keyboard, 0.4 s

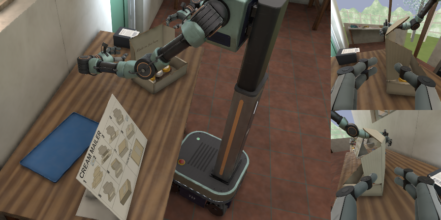R 85 968 1705, -64 20 -74, -76 2 65, 36, tips 0 -27 146, 12 26 147, -12 26 146. L -178 968 1399, 64 20 74, 76 -2 -65, 36, tips 0 27 146, 12 -26 146, -12 -26 147. Base. Camera 1944, 3 70 72, 100 -5 0

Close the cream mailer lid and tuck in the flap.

R> d1 r1 s1 x1 L> d1 r1 x1
